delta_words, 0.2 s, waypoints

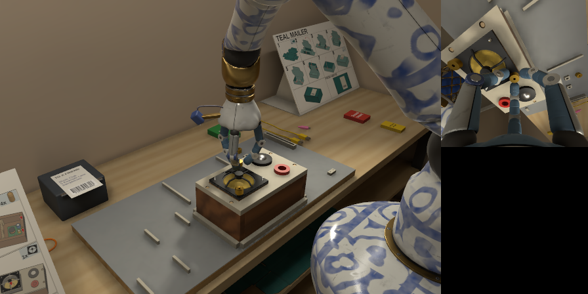R 40 444 733, 0 100 1, 29 -1 96, 22, tips 0 -19 146, 16 9 146, -16 10 146. Base. Camera 584, 0 49 87, 100 0 0

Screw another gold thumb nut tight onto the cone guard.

R up 1 ccw 26t500500500i500500500m500500500 B500500500
